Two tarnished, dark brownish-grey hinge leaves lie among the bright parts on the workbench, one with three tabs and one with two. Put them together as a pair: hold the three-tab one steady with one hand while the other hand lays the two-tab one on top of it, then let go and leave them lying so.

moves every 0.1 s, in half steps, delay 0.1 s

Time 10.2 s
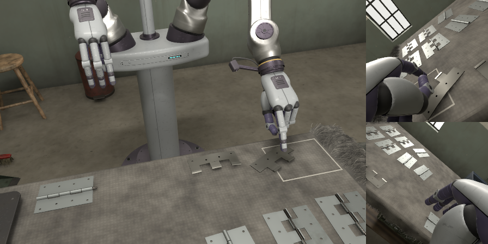C535 R449579422500600500528500404105t538500638i529623634m505621638r482618633 L552621405503599486478514597000t536414604i529376632m506472583r489475577

Rt559588465i504537474m500538486r498525489
Rt520598448i504531473m500538481r496536478
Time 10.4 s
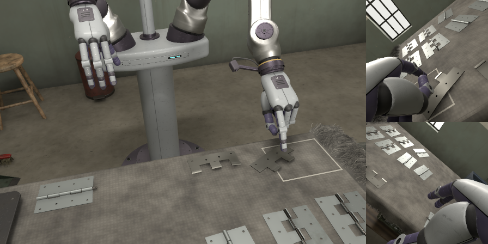C535 R449579422500600500528500404085t577539626i531642623m506639633r481628629 L552621405503599486478514597000t536414604i529376632m506472583r489475577

Rt487574456m500527483r497531478
Rm500517486
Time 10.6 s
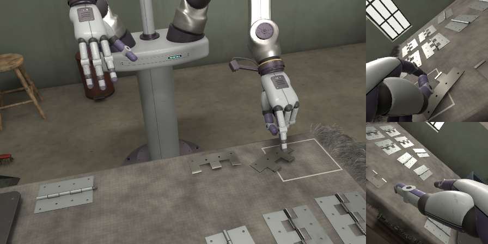C535 R449579422500600500528500404044t581599589i533658607m506661620r479652614 L552622405503599486478514597000t536414604i529376632m505472583r489475577

Rt487511495i500501499m500507493
Rt494498506i499493508m500478516r501492507
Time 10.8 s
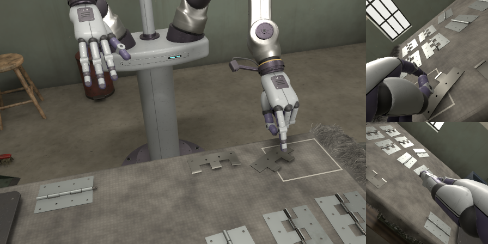C535 R449579422500600500528500404036t566611583i534659605m506668614r478659608 L552622405503599486478514597000t536414604i529376632m505472583r489475577

Rt491488515i498482518m500415527r505450528
Rt481482518i496469524m500373491r510393513
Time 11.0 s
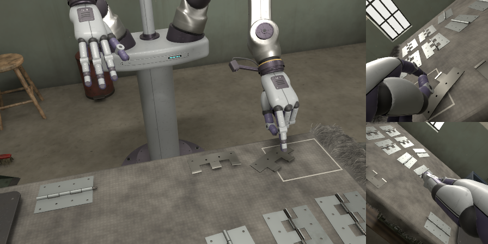C535 R449579422500600500528500404023t563607590i533652613m505641634r479646619 L552622405503599486478514597000t536414604i529376632m506472583r489475577

Rt475480514i497478517m500388458r510380467
Rt480487506i498487508r507414442
